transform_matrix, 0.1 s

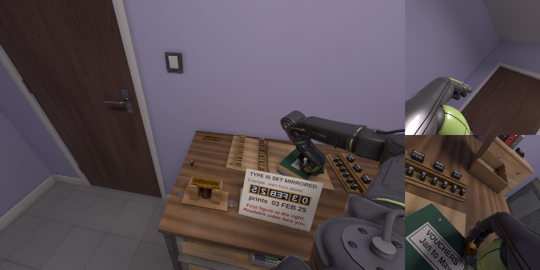R 244 -647 71, -1 0 -100, -94 -35 1, 16, tips 15 33 123, 24 63 125, 6 64 125, -10 40 59, -21 40 54. L 342 376 493, 75 -65 12, -57 -73 -38, 96, tips 15 12 123, 21 -106 124, 4 -106 125, -13 -107 122, -28 -104 102. Base. Head -33 36. Camera 95 -50 572, 68 -44 -59, -54 -84 0
right matrix: 0.354 -0.935 -0.008 0.244 -0.935 -0.354 -0.001 -0.647 -0.002 0.008 -1.000 0.071; gripper: 0.016; thumb: 0.015 0.033 0.123; index: 0.024 0.063 0.125; middle: 0.006 0.064 0.125; ring: -0.010 0.040 0.059; little: -0.021 0.040 0.054
left matrix: -0.339 -0.570 0.749 0.342 -0.217 -0.727 -0.652 0.376 0.915 -0.383 0.122 0.493; gripper: 0.096; thumb: 0.015 0.012 0.123; index: 0.021 -0.106 0.124; middle: 0.004 -0.106 0.125; ring: -0.013 -0.107 0.122; little: -0.028 -0.104 0.102
base: 0.000 0.000 0.000
head: -0.575 0.628

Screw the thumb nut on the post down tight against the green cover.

right matrix: 0.496 -0.868 -0.009 0.244 -0.868 -0.496 -0.001 -0.646 -0.003 0.008 -1.000 0.072; gripper: 0.019; thumb: 0.015 0.030 0.123; index: 0.023 0.065 0.125; middle: 0.006 0.066 0.125; ring: -0.010 0.040 0.060
left matrix: -0.339 -0.570 0.749 0.342 -0.215 -0.728 -0.651 0.377 0.916 -0.382 0.124 0.493
head: -0.572 0.627
